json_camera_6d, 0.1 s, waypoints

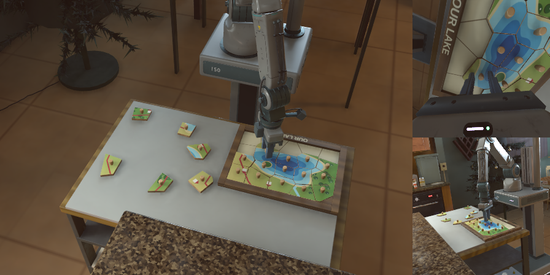R 189 38 1402, 0 69 73, 19 71 -68, 30. Base. Camera 1864, 0 -69 -72
{"arm": {"position": [0.189, 0.038, 1.402], "rotation": [0.982, -0.139, 0.126, 0.187, 0.713, -0.675], "gripper": 0.030}, "base": [0.000, 0.000, 0.000]}

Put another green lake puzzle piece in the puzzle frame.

{"arm": {"position": [0.186, 0.027, 1.394], "rotation": [0.983, -0.135, 0.121, 0.181, 0.713, -0.677], "gripper": 0.030}, "base": [0.000, 0.000, 0.000]}
